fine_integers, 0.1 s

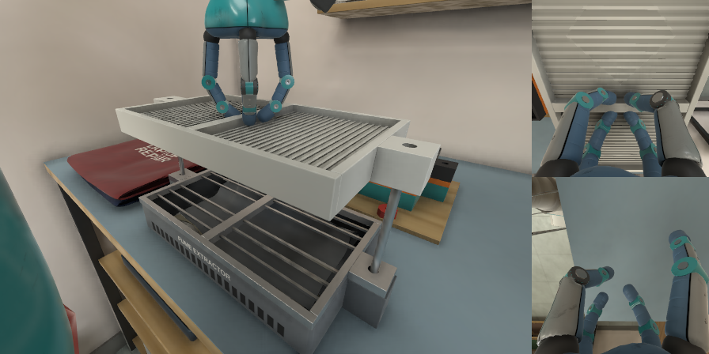R 398 -115 229, 0 0 -100, 80 -61 0, 20, tips 0 -20 123, 75 0 122, 0 14 124, -32 0 123. L 320 289 188, 0 1 -100, -62 -79 -1, 17, tips 0 16 122, 16 0 122, 0 -15 122, -15 0 122. Base. Head 47 27. Camera 139 67 249, 61 65 -45, 73 -68 0
39759,-11510,22872,-28147,-13947,-62,2005,0,-1958,12316,7538,0,12201,0,1388,12363,-3169,0,12309,31973,28889,18760,-29640,10200,35,1718,0,1564,12157,1583,0,12234,0,-1493,12216,-1495,0,12239,0,0,0,8202,4703

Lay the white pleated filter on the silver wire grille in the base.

39774,-11512,22866,-28146,-13947,-60,2060,0,-1966,12315,7504,0,12216,0,1403,12327,-3159,0,12314,31920,28871,18233,-29644,10189,37,225,0,116,11301,-817,100,10735,200,805,10719,806,100,10839,8,-1,5,8174,4710
